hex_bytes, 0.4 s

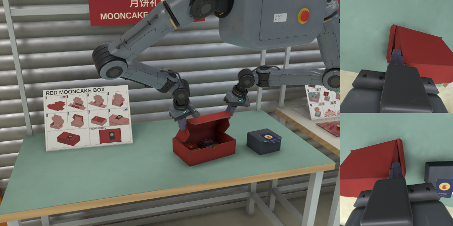R 266 607 1458, -32 93 18, 87 21 45, 0. L 47 607 1342, 4 93 36, 86 -21 45, 0. Base. Camera 775, 0 37 93, 100 1 0

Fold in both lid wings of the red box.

6098989B5800800800FE96087709B1800800800FF3800800800
